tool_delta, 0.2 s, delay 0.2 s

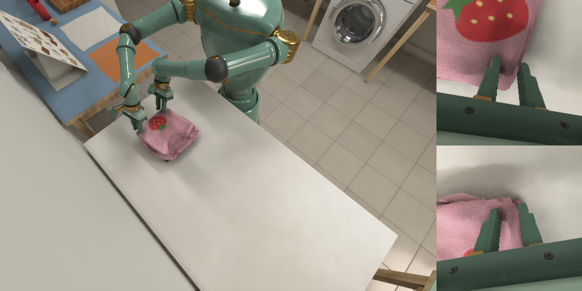R -403 878 494, -12 94 -33, -82 10 57, 24. L -306 878 608, -22 88 -42, -82 7 57, 24. Base. Camera 948, -2 91 42, 100 2 0

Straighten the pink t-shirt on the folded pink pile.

R501504495500500500500 L503503495500500500500 B500500500
